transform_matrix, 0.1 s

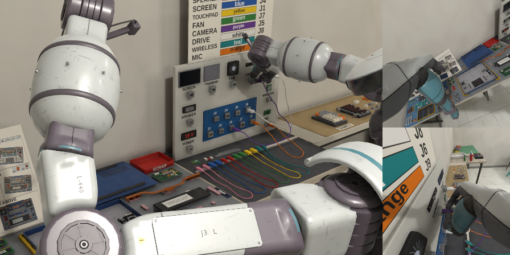R 1039 -534 247, 59 -1 -81, -12 -99 -7, 0, tips 21 44 132, 27 74 136, 9 55 79. L 609 460 482, 0 0 -100, -100 0 0, 119, tips 21 14 152, 30 -130 154, 6 -130 154. Base. Camera -397 959 887, 72 -58 -38, -63 -78 1
right matrix: 0.797 -0.122 0.591 1.039 -0.141 -0.990 -0.014 -0.534 0.587 -0.072 -0.806 0.247; gripper: 0.000; thumb: 0.021 0.044 0.132; index: 0.027 0.074 0.136; middle: 0.009 0.055 0.079
left matrix: 0.000 -1.000 0.000 0.609 -1.000 0.000 0.000 0.460 0.000 0.000 -1.000 0.482; gripper: 0.119; thumb: 0.021 0.014 0.152; index: 0.030 -0.130 0.154; middle: 0.006 -0.130 0.154
base: 0.000 0.000 0.000

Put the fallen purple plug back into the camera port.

right matrix: 0.800 -0.120 0.587 1.033 -0.140 -0.990 -0.012 -0.533 0.583 -0.073 -0.809 0.248; gripper: 0.001; thumb: 0.022 0.043 0.132; index: 0.027 0.075 0.136
left matrix: 0.000 -1.000 0.000 0.609 -1.000 0.000 0.000 0.461 0.000 0.000 -1.000 0.482
